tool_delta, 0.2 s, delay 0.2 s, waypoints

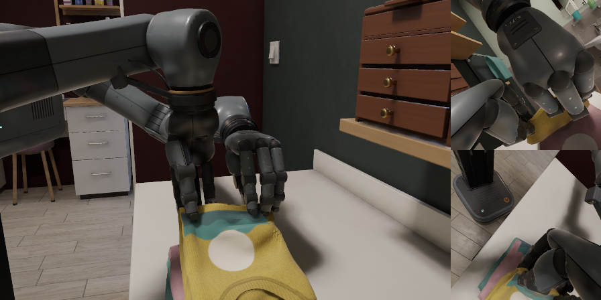R -50 194 452, 13 84 -52, -12 53 84, 2, tips 14 36 124, 24 53 125, 6 55 125, -13 48 121. L 39 195 470, 12 81 -57, -26 58 77, 0, tips 17 -36 123, 24 -53 126, 6 -53 127, -13 -47 121. Base. Camera 310, 0 24 97, 100 1 0

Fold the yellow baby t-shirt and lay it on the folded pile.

R503531507498500500498t509543476i498475487m500487493r501495497 L497531506495500499499t506460478i498529485m500517490r500499500 B500500500
